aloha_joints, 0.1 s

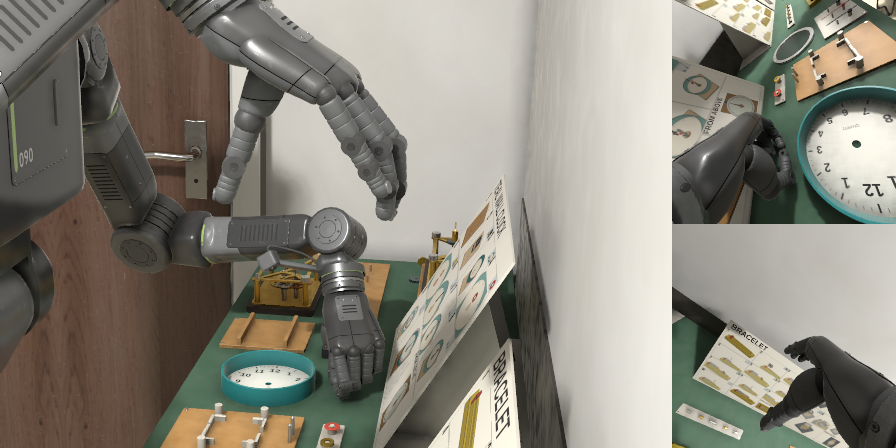R joints 77 69 -37 109 -104 99 -149, 430 -372 433, 0 0 -100, 100 0 0, 96, tips 15 -12 123, 21 106 124, 4 106 125, -13 107 122, -28 104 102. L joints 9 27 -12 97 59 -78 -57, 391 200 -2, 0 0 -100, -33 94 0, 4, tips 18 -33 106, 19 -59 107, 6 -44 72, -10 -40 63, -21 -40 57. Torso joints 386. Base. Camera 540 -1077 621, -12 95 -28, 99 13 2
[0.155, 0.472, -0.210, 1.693, 1.035, -1.369, -0.995, 0.04, 0.018, -0.033, 0.106, 0.019, -0.059, 0.107, 0.006, -0.044, 0.072, -0.010, -0.040, 0.063, -0.021, -0.040, 0.057, 1.339, 1.203, -0.647, 1.905, -1.811, 1.736, -2.595, 1.00, 0.015, -0.012, 0.123, 0.021, 0.106, 0.124, 0.004, 0.106, 0.125, -0.013, 0.107, 0.122, -0.028, 0.104, 0.102, 0.386, 0.000, 0.000, 0.000]

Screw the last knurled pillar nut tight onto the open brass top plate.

[0.152, 0.479, -0.196, 1.742, 1.023, -1.385, -0.932, 0.00, 0.018, -0.036, 0.104, 0.019, -0.055, 0.106, 0.006, -0.044, 0.069, -0.010, -0.040, 0.060, -0.021, -0.040, 0.055, 1.339, 1.203, -0.646, 1.905, -1.811, 1.736, -2.595, 1.00, 0.015, -0.012, 0.123, 0.021, 0.106, 0.124, 0.004, 0.106, 0.125, -0.013, 0.107, 0.122, -0.028, 0.104, 0.102, 0.386, 0.000, 0.000, 0.000]
